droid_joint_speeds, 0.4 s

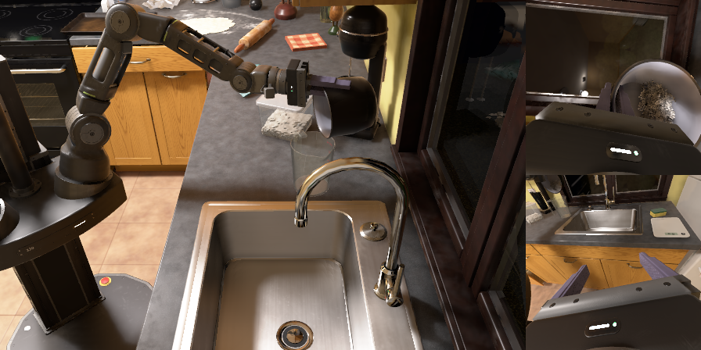R joints 67 7 33 107 46 70 56, 494 -289 1077, 46 76 -46, 88 -47 10, 110. L joints 74 8 38 100 -19 -27 77, 597 654 1221, 86 50 -1, -8 13 -99, 12. Torso joints 540. Camera 1251 -193 1758, -60 52 -60, 67 74 -4

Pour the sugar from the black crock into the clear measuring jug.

[0.00, 0.00, 0.00, 0.00, 0.00, 0.00, 0.00, 0.00, 0.01, 0.00, 0.00, 0.01, 0.00, -0.01, 0.01, 1.00, 0.000]
